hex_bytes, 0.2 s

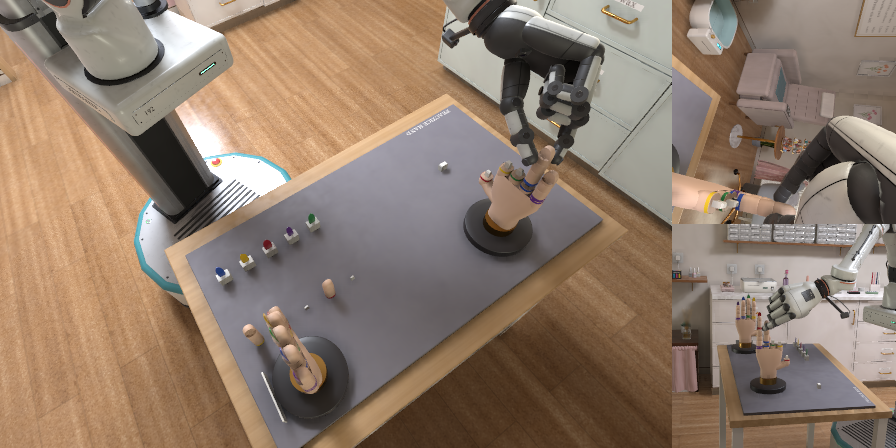R 269 423 368, -3 59 -81, 100 -4 -7, 4, tips 21 48 177, 22 83 178, 9 64 89, -14 61 79, -31 59 72. Base. Camera 1373, -7 85 52, 100 8 0

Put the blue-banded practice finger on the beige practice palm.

8257FC81B800800800FFF7D16FB84E7DE8DA851800800800800800800800800800800800800
